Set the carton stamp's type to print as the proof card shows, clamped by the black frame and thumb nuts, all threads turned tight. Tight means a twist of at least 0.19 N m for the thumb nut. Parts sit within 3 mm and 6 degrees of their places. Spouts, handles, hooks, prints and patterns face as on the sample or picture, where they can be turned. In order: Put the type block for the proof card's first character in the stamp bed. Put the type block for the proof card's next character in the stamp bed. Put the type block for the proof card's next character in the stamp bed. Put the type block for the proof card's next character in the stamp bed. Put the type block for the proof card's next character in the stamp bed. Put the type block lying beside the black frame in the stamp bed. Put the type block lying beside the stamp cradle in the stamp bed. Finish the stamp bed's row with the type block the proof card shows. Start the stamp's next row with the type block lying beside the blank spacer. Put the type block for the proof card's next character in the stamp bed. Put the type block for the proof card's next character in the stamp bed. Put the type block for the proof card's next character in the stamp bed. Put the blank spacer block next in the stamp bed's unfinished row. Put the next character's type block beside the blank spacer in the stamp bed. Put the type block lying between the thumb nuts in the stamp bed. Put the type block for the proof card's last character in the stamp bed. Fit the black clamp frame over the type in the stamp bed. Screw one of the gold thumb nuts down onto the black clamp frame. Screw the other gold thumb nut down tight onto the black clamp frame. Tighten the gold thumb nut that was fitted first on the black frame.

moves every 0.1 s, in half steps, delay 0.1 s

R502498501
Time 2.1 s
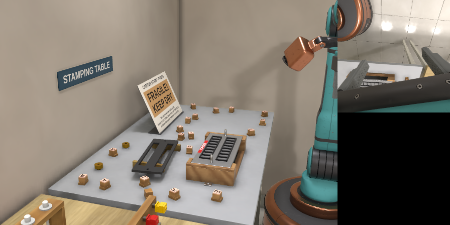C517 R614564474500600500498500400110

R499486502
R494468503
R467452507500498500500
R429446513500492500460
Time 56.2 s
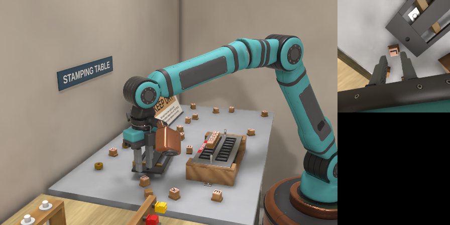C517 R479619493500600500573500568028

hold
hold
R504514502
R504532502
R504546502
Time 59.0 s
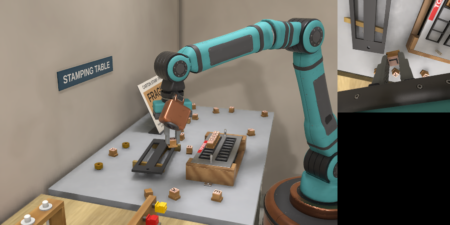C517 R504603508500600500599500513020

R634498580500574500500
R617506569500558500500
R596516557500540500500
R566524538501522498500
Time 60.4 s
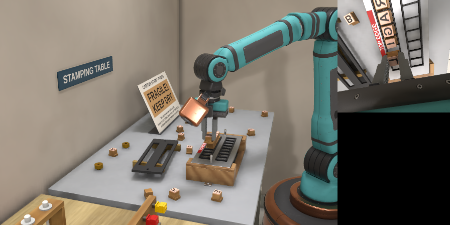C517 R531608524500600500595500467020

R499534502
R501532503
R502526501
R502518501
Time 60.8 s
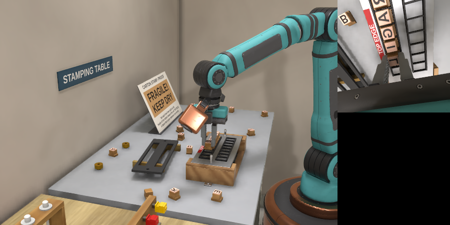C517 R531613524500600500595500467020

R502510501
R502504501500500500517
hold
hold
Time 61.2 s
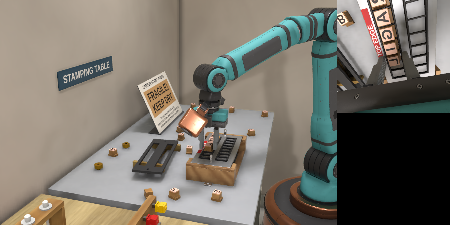C517 R531615524500600500595500467037

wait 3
R503480499
R502460492
R501444469499500502500
R501440439497502501500
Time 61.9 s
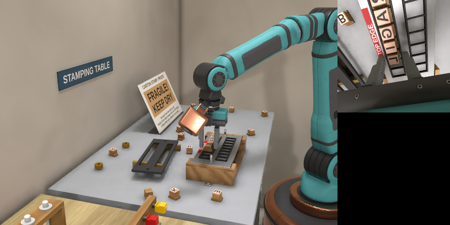C517 R531613523500600500595500467037

R501456398494504503500
R501474366491508504500
R501496348488510505500
R501512341485512506500
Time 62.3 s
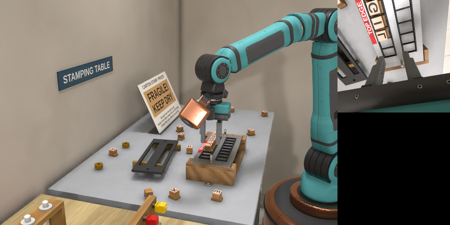C517 R531606509499600498594500465037

R502524343484512505500
R501536352485512506500
R501546377488510505500
R502550405
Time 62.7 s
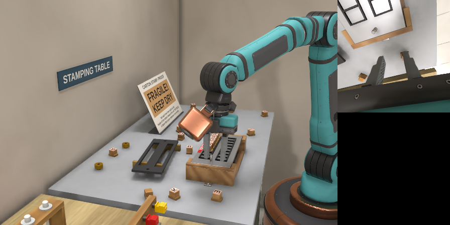C517 R531609484496599491591500459037

R502548442
R503538470
R501522489497500501500
R502508496
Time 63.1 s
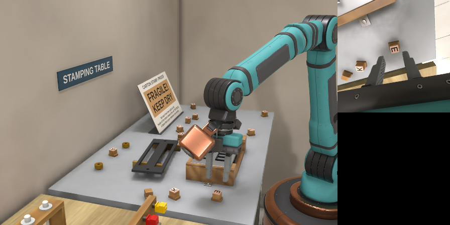C517 R531617471494599488590500457037

hold
hold
hold
hold
R503506504506502497500
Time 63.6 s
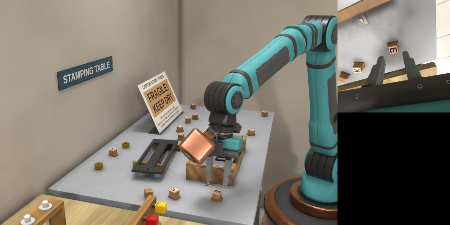C517 R531619471494599487590500457037

R503516504513502493500
R504524502519504490500
R504528502521502491500
R504534502516502493500
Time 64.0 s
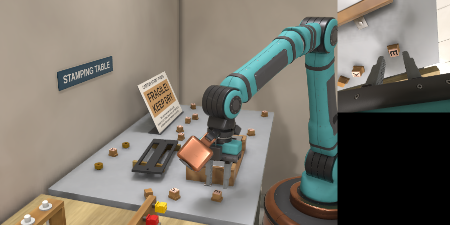C517 R531622471498600495590500456037

R503540504
R501536503
R502524501
hold
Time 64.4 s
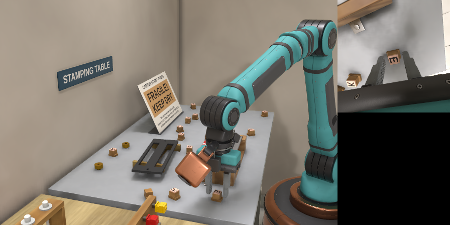C517 R531628471500600500589500455037

hold
hold
R501498503500500500477
hold
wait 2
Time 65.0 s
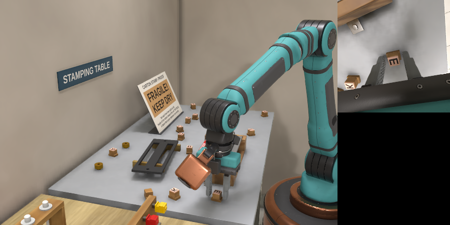C517 R531629471500600500589500455037

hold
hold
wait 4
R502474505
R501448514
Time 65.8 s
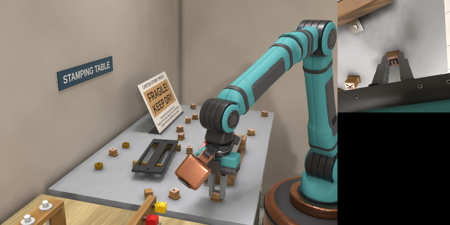C517 R531629471500600500589500455020

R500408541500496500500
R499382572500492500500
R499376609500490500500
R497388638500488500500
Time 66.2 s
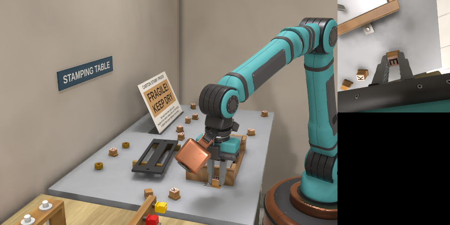C517 R531618476500600500590500457021

R496420657500486500504
R495452666502486501500
R497484656502488501500
R497506635502492501500
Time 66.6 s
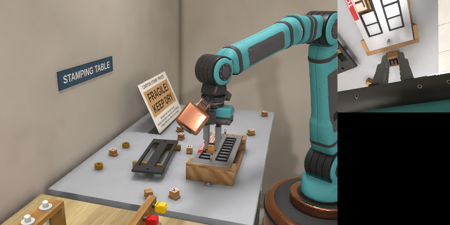C517 R530603499500600499593500463020

R497522592
R500528555502498501504
R501522523
R501512510
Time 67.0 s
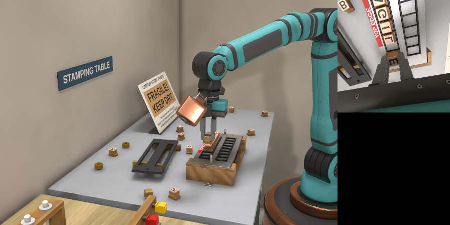C517 R529605517500600500594500467020

hold
hold
hold
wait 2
R502510501
